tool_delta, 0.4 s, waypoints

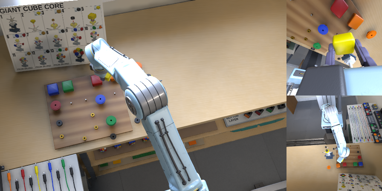R -90 1181 586, 2 100 1, 38 -1 92, 44. Base. Camera 1336, 6 92 40, 100 -6 0

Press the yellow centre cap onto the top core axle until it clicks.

R412535434501500560486 B500500500
